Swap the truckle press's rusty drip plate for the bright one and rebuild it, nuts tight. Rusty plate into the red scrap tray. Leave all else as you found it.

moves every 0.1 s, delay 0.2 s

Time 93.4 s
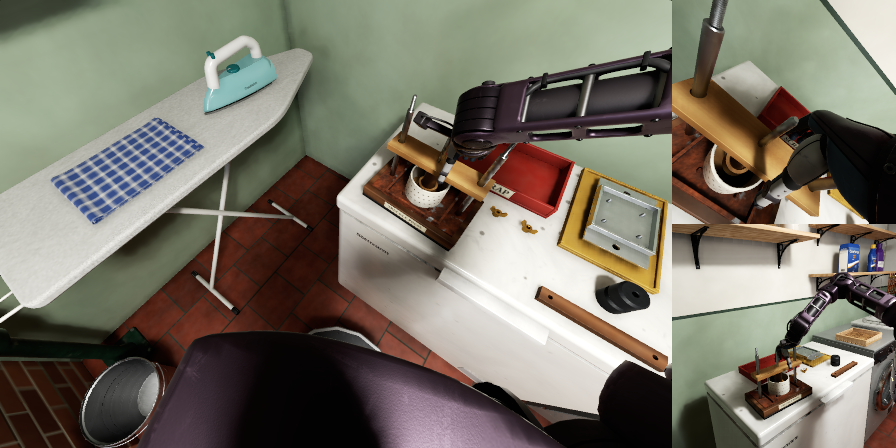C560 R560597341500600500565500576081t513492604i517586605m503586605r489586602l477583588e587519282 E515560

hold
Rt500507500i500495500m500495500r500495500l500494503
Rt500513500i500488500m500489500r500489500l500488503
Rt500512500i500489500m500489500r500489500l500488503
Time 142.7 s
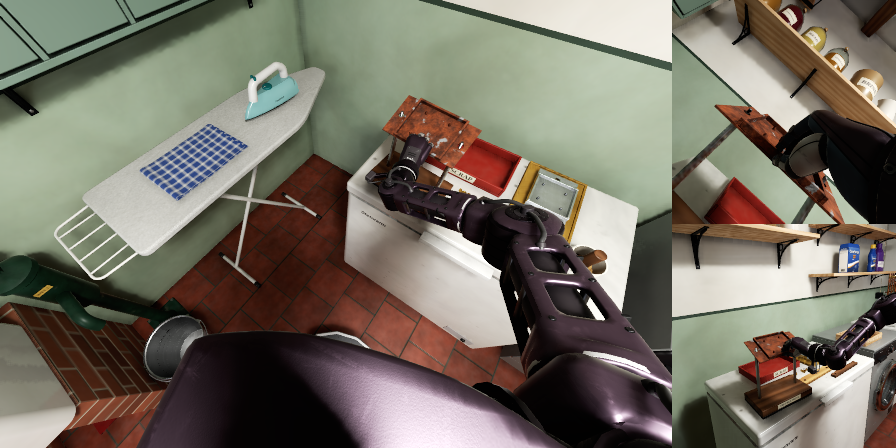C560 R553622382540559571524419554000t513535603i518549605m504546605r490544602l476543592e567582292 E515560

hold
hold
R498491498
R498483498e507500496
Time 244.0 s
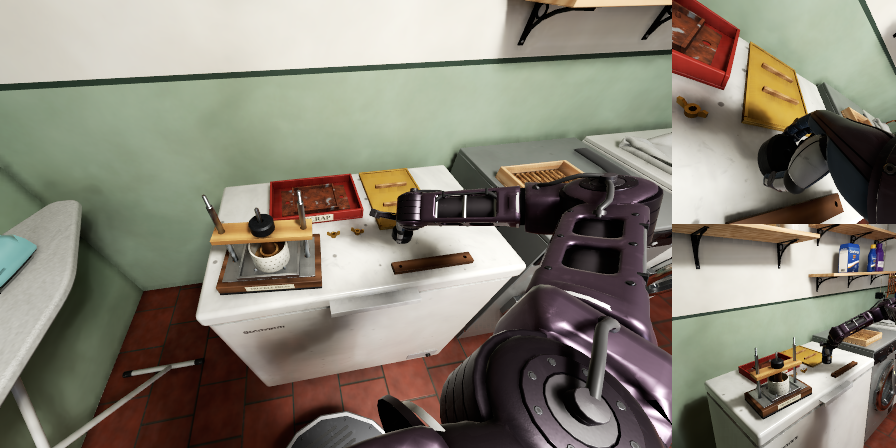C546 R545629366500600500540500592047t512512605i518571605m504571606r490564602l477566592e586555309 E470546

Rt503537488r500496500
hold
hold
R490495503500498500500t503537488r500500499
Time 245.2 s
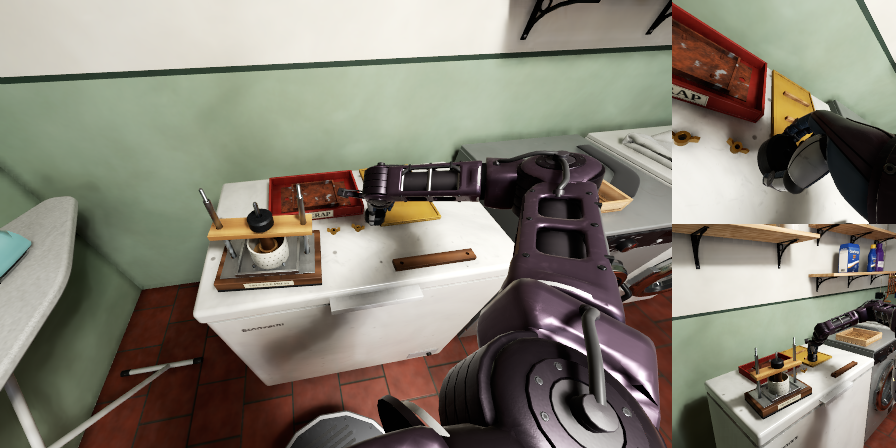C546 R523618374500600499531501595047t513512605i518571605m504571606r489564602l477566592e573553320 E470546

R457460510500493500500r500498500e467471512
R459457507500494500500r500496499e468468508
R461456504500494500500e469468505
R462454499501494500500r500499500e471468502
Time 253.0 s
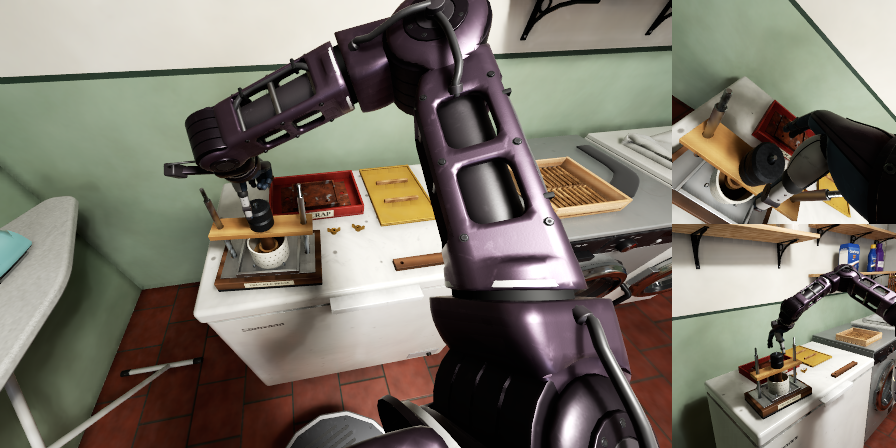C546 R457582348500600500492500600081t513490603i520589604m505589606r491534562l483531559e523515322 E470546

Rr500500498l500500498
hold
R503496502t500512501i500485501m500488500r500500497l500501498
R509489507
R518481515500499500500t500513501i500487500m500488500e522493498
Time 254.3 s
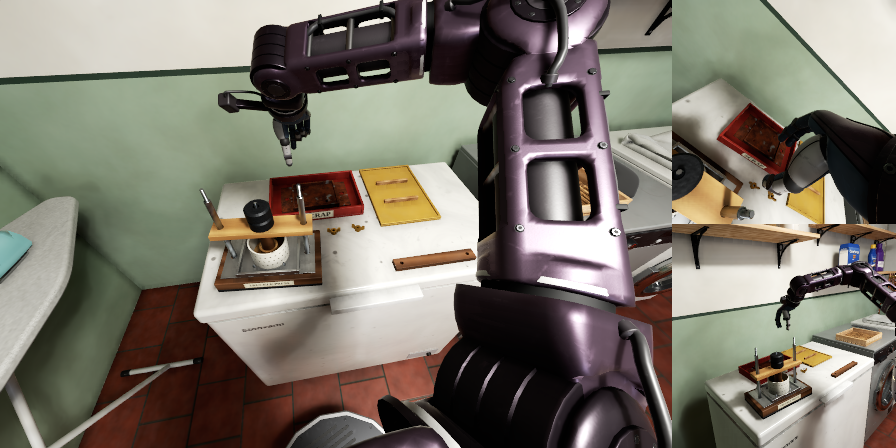C546 R477564365499600499490501600044t513512605i520567605m505569605r492534555l482533550e545512320 E470546

R548492523500499500500e533510493
R550500519m500501500e534514493
R551509515e536519493
R550517509500499499500e536523492
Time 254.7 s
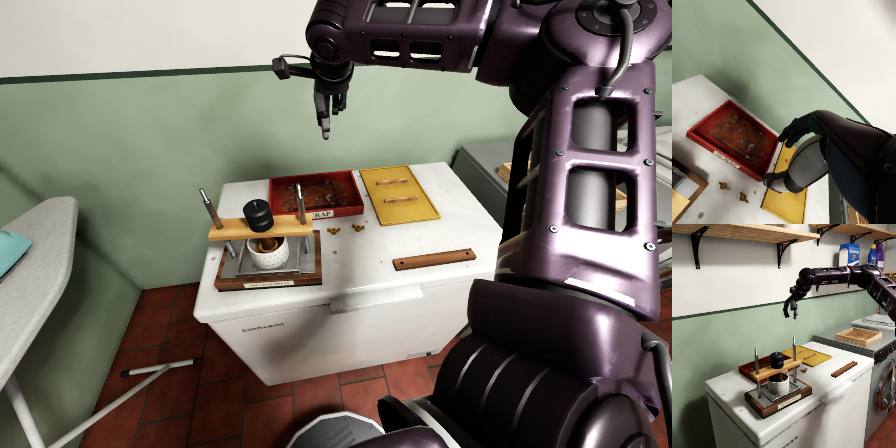C546 R496557376500600500489500599044t513511605i520568605m505568605r492534555l482533550e557515318 E470546

R548525504
R544530500
R542535495501499500500e536538487
R539537491e534544486
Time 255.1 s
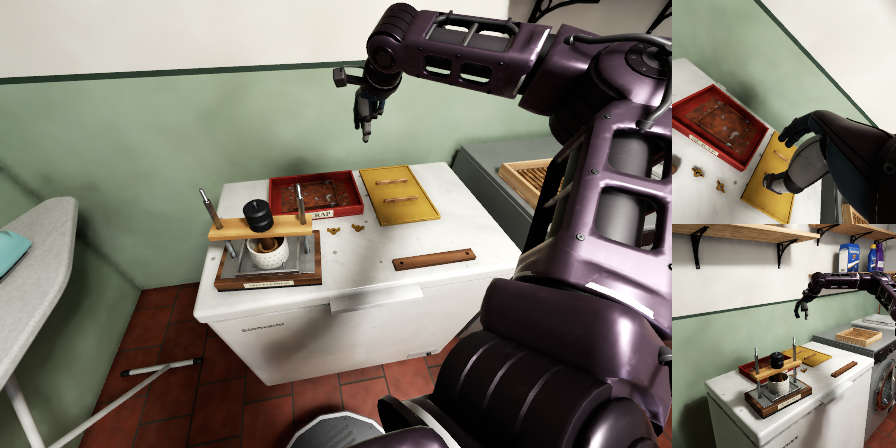C546 R516563381500600499488501599045t513510605i520568605m505568605r492534556l482533550e572524315 E470546

R537540488500499500500
R535541486
R533541484500499499500
R531542481500499499500
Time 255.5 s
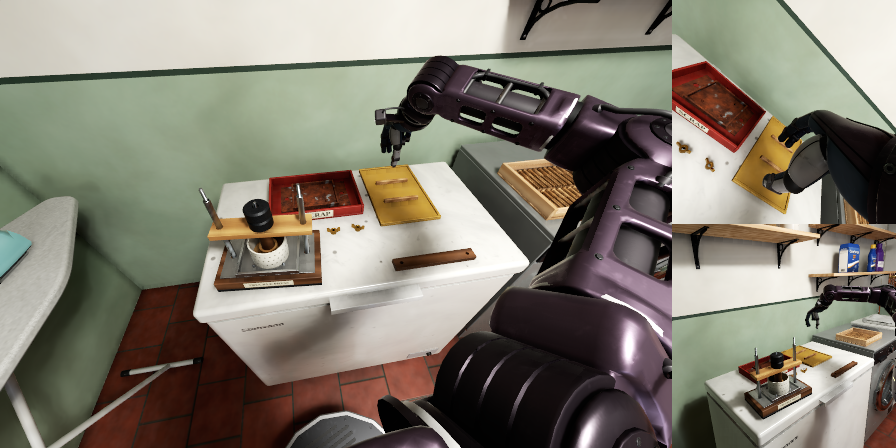C546 R532578379500600500486500599045t513510605i520568605m505568605r492534556l482533550e585540309 E470546

R529542479
R528542477500499500500
R528541475e518523468
R527540474500499500500
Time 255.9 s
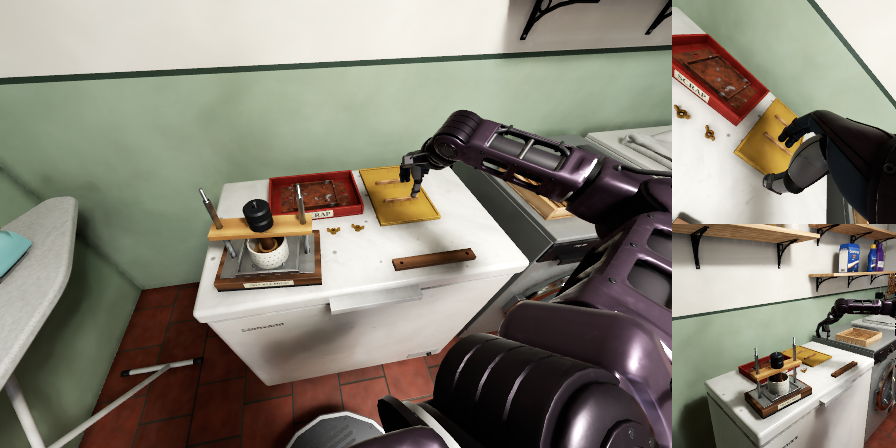C546 R545595372501600500485500599045t513510605i520568605m505568605r492534556l482533550e595553299 E470546

R527540472
R525539472500499500500
R524537471e510517464
R521532474e507515469
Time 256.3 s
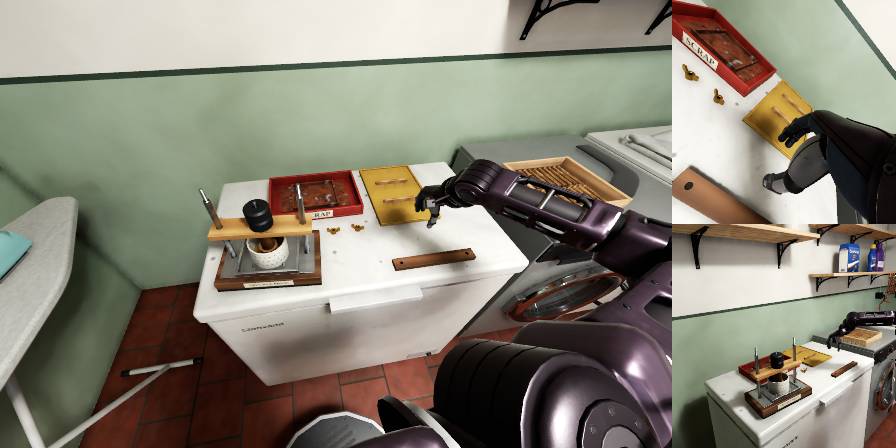C546 R557612362500600500484500599045t513510605i520568605m505568605r492534556l482533550e602561285 E470546

R516525479500499500500e505510475
R509515487e502506486
R503506495e500502496
hold
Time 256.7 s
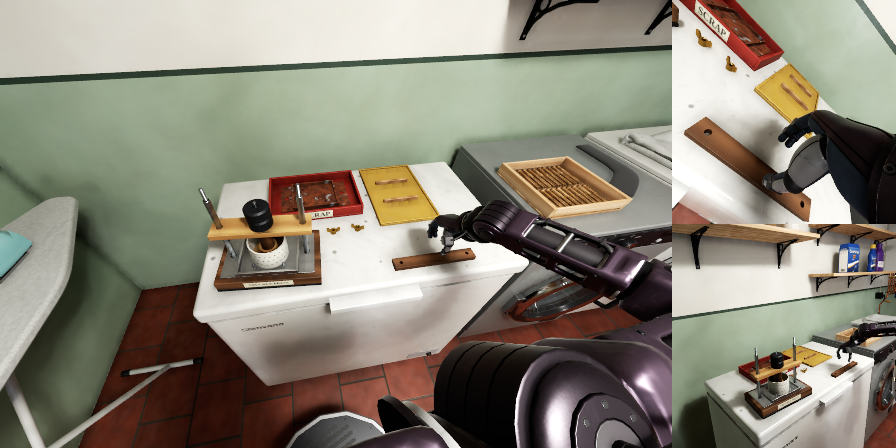C546 R565625352500600500483500598045t513510605i520568605m505568605r492534556l482533550e605567273 E470546

hold
hold
hold
hold
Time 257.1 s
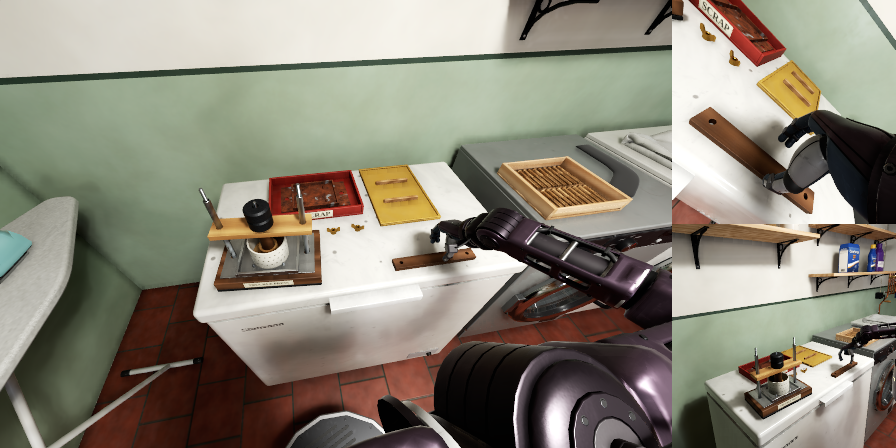C546 R567626350500600500482500598045t513510605i520568605m505568605r492534556l482533550e605567271 E470546

R499500500
R499500501
hold
R498500501
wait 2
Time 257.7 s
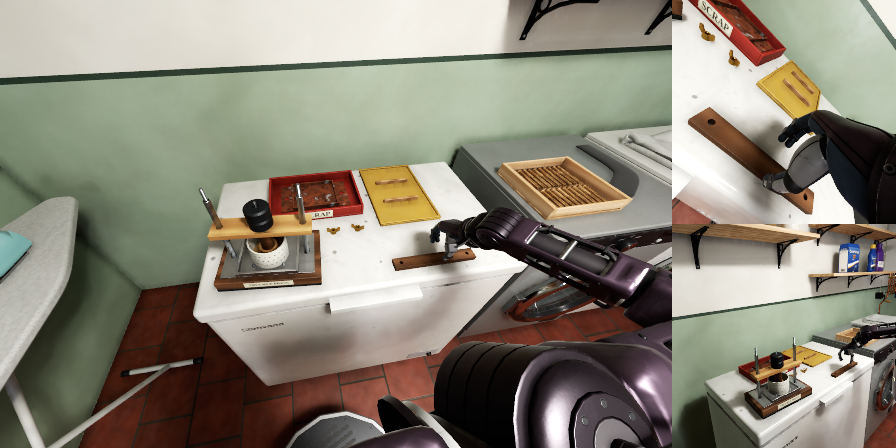C546 R567626351500600500482500598045t513510605i520568605m505568605r492534556l482533550e605567272 E470546

hold
R499508500e499496506
R498517500499501500500e499492510
R498522500e499490512
R498522500e498490514
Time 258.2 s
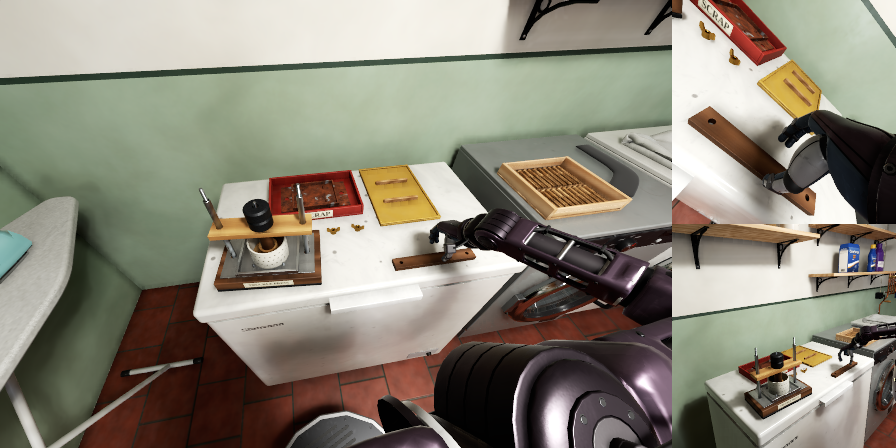C546 R566629351500600500482500598045t513510605i520568605m505568605r492534556l482533550e605567273 E470546

R499519500e498493512
R499513500e498496509
R499506500e499497505
R499502499
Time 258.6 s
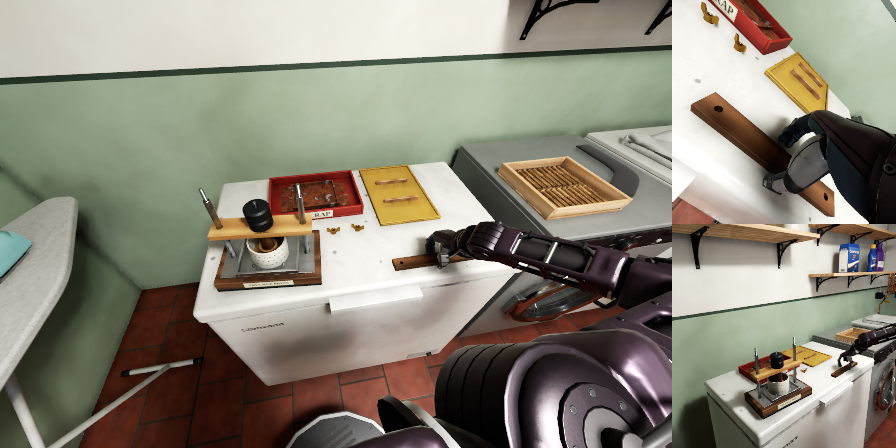C546 R566637351500600499483501599045t513510605i520568605m505568605r492534556l482533550e604563278 E470546

hold
Rt500505500i500495500m500495500
hold
Rt500505500i500495500m500495500
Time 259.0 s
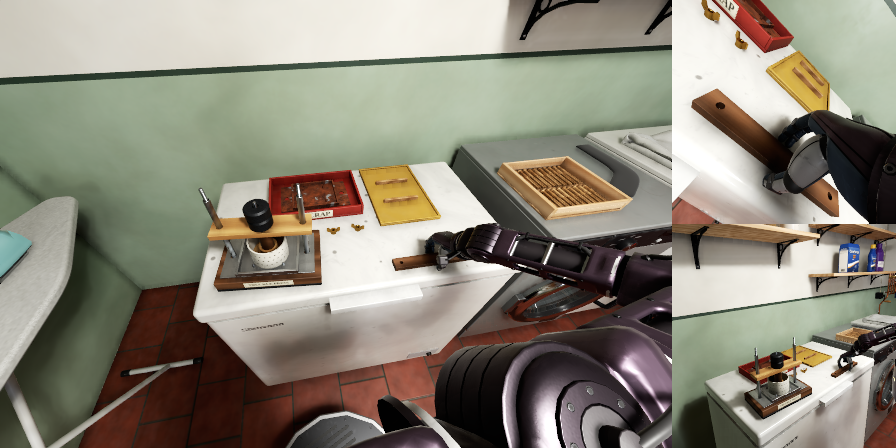C546 R566638351500600499483501599045t513510605i520568605m505568605r492534556l482533550e604562279 E470546

Rt500504500i500495500m500495500
Rt500504500i500495500m500495500
Rt500504500i500495500m500495500
Rt500504500i500495500m500495500
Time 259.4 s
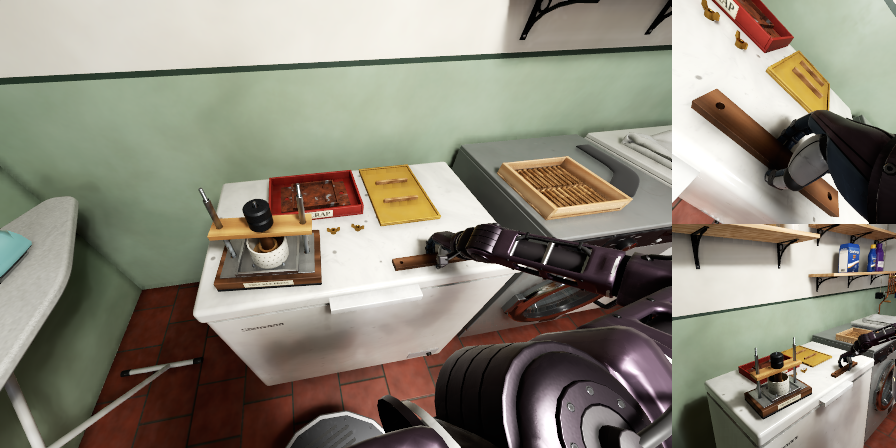C546 R566638351500600500483501599033t513516605i520562605m505562605r492534556l482533550e604562279 E470546

Rt500501500i500499500m500499500
Rt500506499i500498499m500498499r500500499l500500499
Rt500509498i500498499r500500497l501500498
R499499500t501510498i500496499m500496499
R499494500l501500498
R499489500t501508499i499495499r500500498l500500498
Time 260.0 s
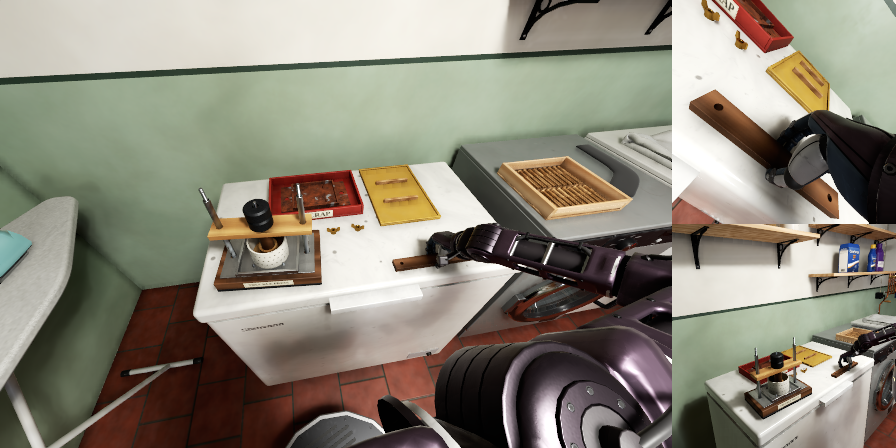C546 R566638351500600499483501599029t513518605i520559605m506559605r492534555l482533549e604562279 E470546

R499485499r500500498l500500498e502492497
R498484499r500500498l500500498
R498489500
Rr500501498l500501498
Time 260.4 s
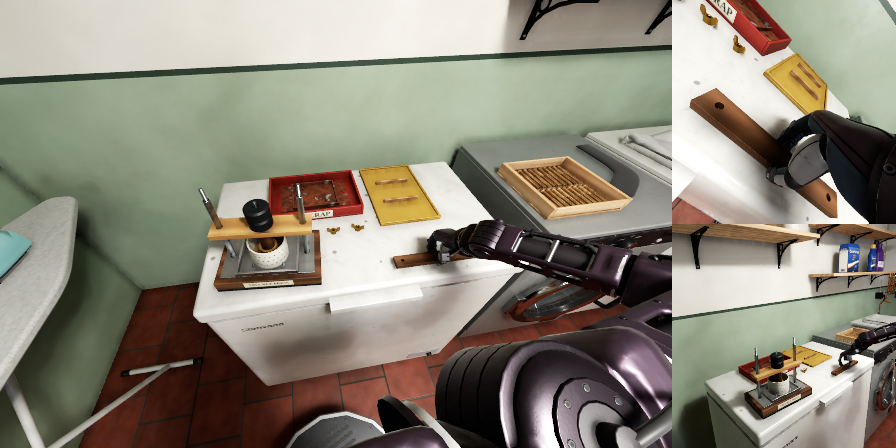C546 R566634351500600500483500599028t513518605i520559605m506559605r492533552l482533547e605561278 E470546

hold
hold
hold
R495490504r500501499l500501499
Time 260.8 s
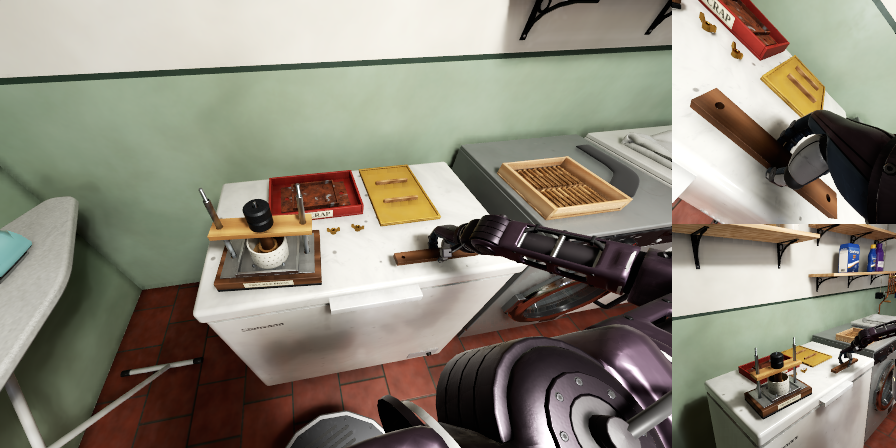C546 R566632351500600499483501599028t513518605i520559605m506559605r492534550l482534545e605560277 E470546

R490479509
R484467516500501500500
R479459520
R476455523
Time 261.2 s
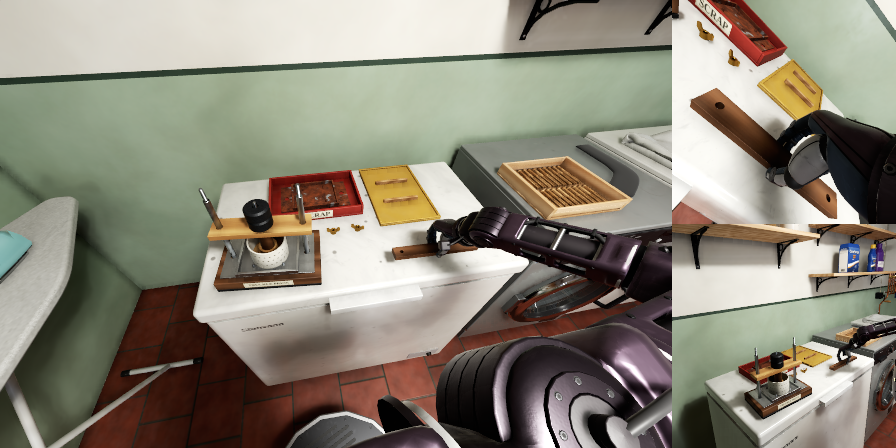C546 R564627353500600500483500599028t513518605i520559605m506559605r492535549l482535544e605559278 E470546

R474454523500501499500
R473455524
R471456524
R469457524
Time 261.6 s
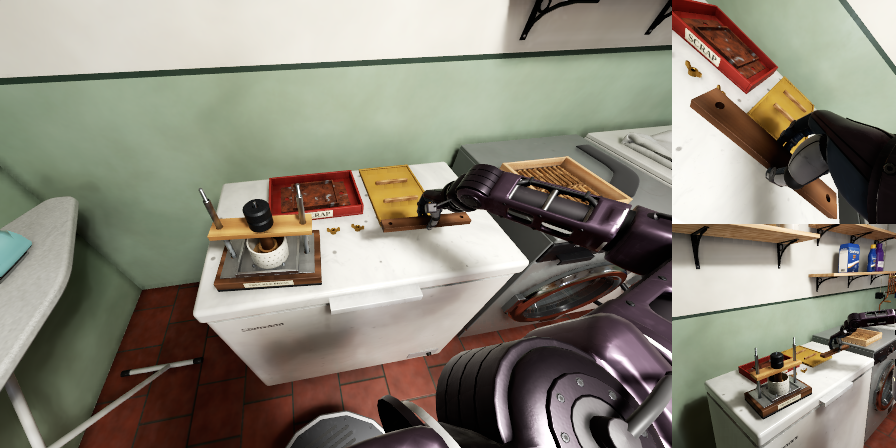C546 R555609362501600499485501599028t513518605i520559605m506559605r492535549l482535544e602556287 E470546

R467459523501501500500
R466461522
R464462522
R462463521e470480532
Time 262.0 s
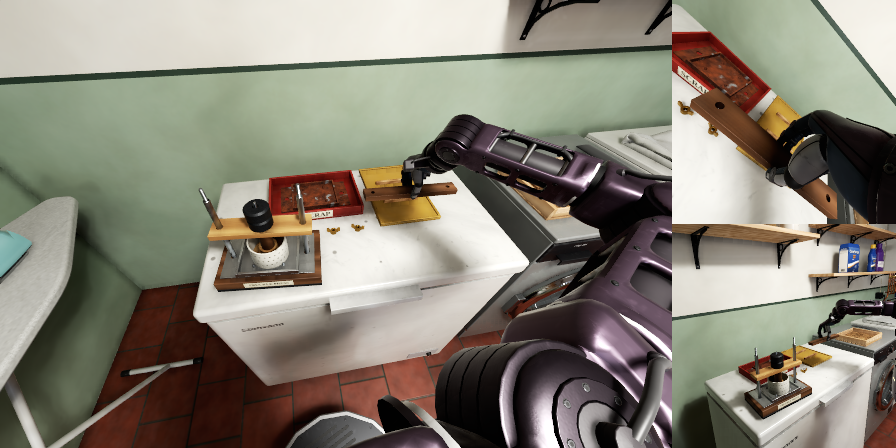C546 R543592372501600500486500599028t513518605i520559605m506559605r492535549l482535544e595552299 E470546

R459465520500501499500e466475531
R457466519e464477529
R455468517e462478526
R453471514e460473522
